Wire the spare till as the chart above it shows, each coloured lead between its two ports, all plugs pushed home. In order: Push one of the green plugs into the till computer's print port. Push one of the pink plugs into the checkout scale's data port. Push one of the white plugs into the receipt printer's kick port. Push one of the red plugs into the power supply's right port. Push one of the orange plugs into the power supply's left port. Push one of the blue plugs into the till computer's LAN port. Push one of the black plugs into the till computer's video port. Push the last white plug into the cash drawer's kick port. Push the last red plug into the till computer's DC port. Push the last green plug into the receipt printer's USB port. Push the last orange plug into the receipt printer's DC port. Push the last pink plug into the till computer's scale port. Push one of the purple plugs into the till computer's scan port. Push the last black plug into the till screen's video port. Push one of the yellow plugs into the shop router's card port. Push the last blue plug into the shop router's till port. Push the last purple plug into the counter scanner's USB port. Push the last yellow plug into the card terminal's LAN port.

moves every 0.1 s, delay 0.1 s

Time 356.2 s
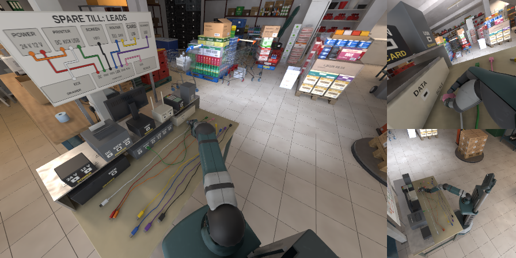C542 R490683476434544561568500573000t511535624i516560625m506538570e514604358 E472542

R501486499493497492500
R501490499494497493500
R500494500496498496500
R500497500
R500499500
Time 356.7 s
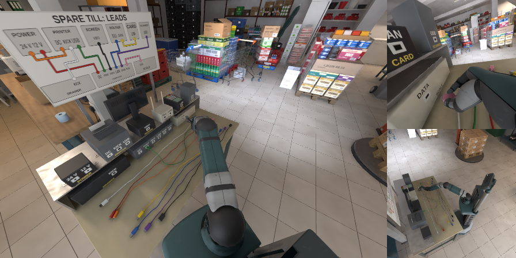C542 R491678475438557554565500576000t511535624i516560625m506538570e514596356 E472542

hold
hold
R496499502500502504500
R492499505499504509500
R490499506498505512500
R490498506499504511500
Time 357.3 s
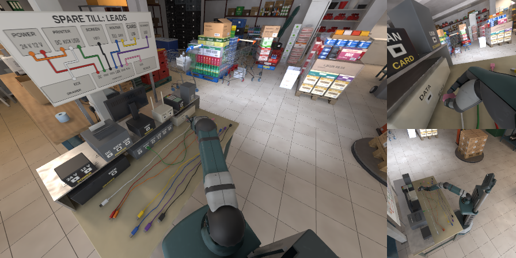C542 R489678476435553555567505574000t511535624i516560625m506538570e514597356 E472542

R490499506499502507500
R489499507
R491500506500500501500
R495500504
R497500503500500500500
